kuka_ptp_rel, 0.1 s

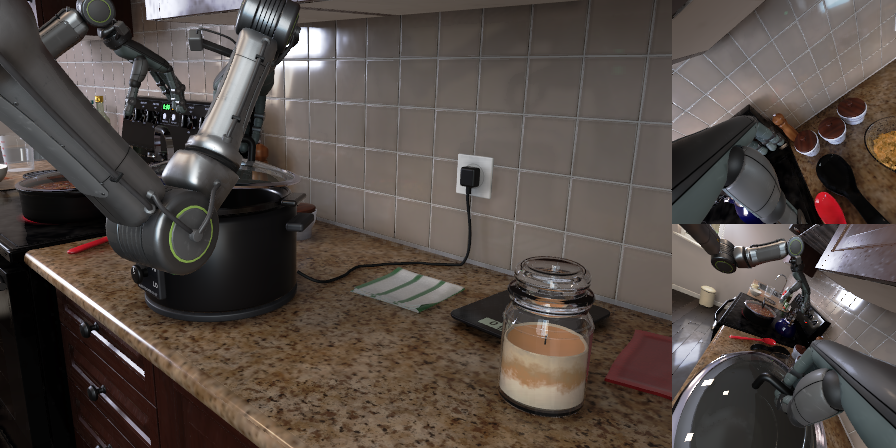R joints 38 -6 111 42 -113 -23, 571 9 274, -5 19 -98, 37 91 16, 0, tips 18 53 146, 23 64 149, 5 57 146, -15 58 144, -33 61 130. L joints 34 52 99 48 -91 16, 689 497 306, 0 0 -100, -100 0 0, 114, tips 18 13 147, 25 -124 148, 5 -124 149, -15 -125 145, -33 -123 122. Torso joints 928. Camera 37 -846 403, 66 71 -26, 73 -68 0

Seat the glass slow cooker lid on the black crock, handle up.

R: PTP_REL {A1 0.18, A2 -0.54, A3 -1.14, A4 0.15, A5 0.14, A6 -1.22}
L: PTP_REL {A1 0.02, A2 -0.03, A3 0.05, A4 -0.04, A5 -0.06, A6 0.03}
